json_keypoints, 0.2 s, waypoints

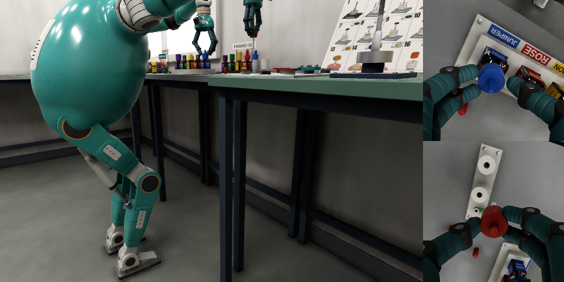R 516 -305 1027, 0 0 -100, -95 -33 0, 18, tips 0 -19 145, 12 16 146, -12 15 146. L 399 -123 957, 0 0 -100, -43 90 0, 27, tips 0 22 145, 12 -22 146, -12 -20 146. Base. Camera -270 -1100 883, 56 78 -28, 81 -58 -2
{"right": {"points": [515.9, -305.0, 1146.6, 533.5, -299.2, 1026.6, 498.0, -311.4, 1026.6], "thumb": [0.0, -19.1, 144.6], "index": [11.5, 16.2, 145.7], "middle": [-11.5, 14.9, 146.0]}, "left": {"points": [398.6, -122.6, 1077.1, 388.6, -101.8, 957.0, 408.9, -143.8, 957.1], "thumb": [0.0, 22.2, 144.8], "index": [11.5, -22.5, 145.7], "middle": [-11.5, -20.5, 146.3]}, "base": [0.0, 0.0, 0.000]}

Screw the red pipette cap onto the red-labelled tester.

{"right": {"points": [512.9, -297.7, 1147.6, 523.5, -293.6, 1027.6, 502.0, -302.3, 1027.6], "thumb": [0.0, 7.9, 132.6], "index": [11.5, -7.7, 133.8], "middle": [-11.5, -6.1, 137.0]}, "left": {"points": [417.5, -96.7, 1124.8, 406.8, -80.4, 1004.7, 428.3, -113.2, 1004.8], "thumb": [0.0, 14.8, 143.0], "index": [11.5, -16.9, 145.2], "middle": [-11.5, -14.3, 145.2]}, "base": [-0.2, -0.2, 0.000]}
